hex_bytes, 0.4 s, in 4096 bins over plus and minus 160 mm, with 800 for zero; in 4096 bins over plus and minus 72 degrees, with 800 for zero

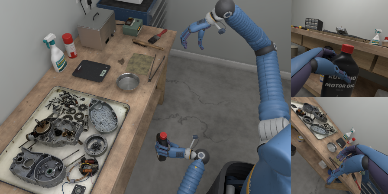R 251 743 956, -1 100 0, -99 -1 16, 70, tips 14 -1 143, 23 84 142, 6 84 142, -11 84 138. L 105 1209 658, -55 43 72, 84 30 46, 55, tips 14 -9 146, 22 -79 143, 4 -79 144, -11 -79 139. Camera 1978, 0 77 64, 100 0 0

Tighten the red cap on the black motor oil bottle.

7E07D47F580380B7ED65F8008008008008008008008008008008008004528588BA8617DD7CDA79800800800800800800800800800800800800
